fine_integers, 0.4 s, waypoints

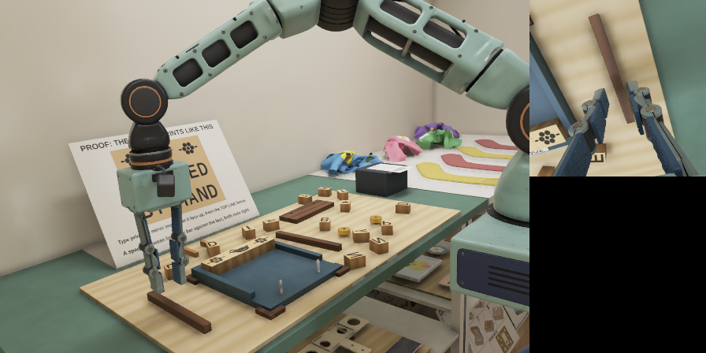R 466 387 75, 0 0 -100, 7 100 0, 28. Base. Camera -134 728 379, 70 -68 -22, -71 -70 -8
46570,38691,7549,1130,31372,15,2808,0,0,0

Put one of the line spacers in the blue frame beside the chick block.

46661,38709,3677,320,31346,111,2808,-20,13,-1
